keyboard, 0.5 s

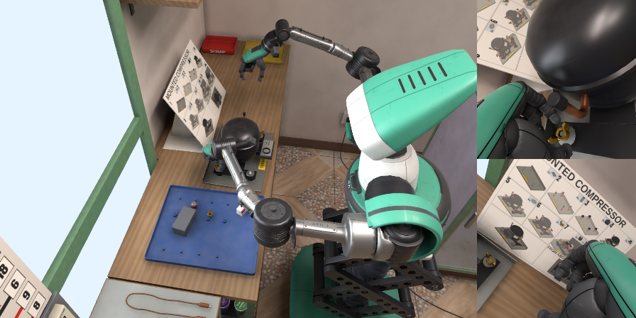R 52 810 1200, 1 100 0, -99 1 13, 30, tips 15 16 125, 15 78 125, 6 44 74, -10 40 66, -21 39 59. L -70 985 903, -1 100 0, 37 1 -93, 17, tips 15 -25 124, 15 -70 125, 7 -44 66, -10 -41 58, -22 -41 53. Base. Camera 1848, 0 73 69, 100 0 0

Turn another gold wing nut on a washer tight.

L> d20 r1 s13 z12 index -1 -2 0 middle 0 1 8 ring 0 0 5 little 0 1 5
